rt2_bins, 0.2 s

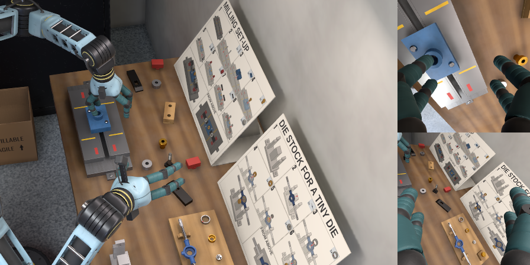R 465 -247 1198, 63 66 -40, 77 -50 39, 112, tips 19 -66 131, 19 66 131, -19 66 131, -19 -66 131. L 455 163 970, 14 -3 -99, 90 -41 14, 74, tips 19 45 131, 19 -46 131, -19 -45 131, -19 46 131. Base. Camera 224 -1083 2387, 24 60 -76, 96 -28 8

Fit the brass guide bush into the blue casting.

0 128 128 128 128 128 128 0 128 128 128 128 128 128 128 128 128 128 128 128 145 116 129 137 114 77 86 128 128 128 128 128 128 128 128 128 128 128 128 128 128 128
